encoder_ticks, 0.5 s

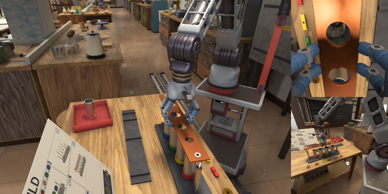R joints 1 28 100 0 52 45, 823 -10 174, 1 0 -100, 69 -72 1, 52, tips 18 -35 146, 18 33 146, -18 33 146, -18 -35 146. Torso joints 445. Base. Camera 1343 219 572, -71 -51 -48, -57 82 -2
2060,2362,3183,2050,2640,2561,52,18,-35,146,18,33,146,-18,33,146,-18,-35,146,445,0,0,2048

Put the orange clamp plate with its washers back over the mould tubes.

2053,2369,3195,2054,2624,2566,37,18,-18,142,18,8,139,-18,8,139,-18,-8,139,445,0,0,2048
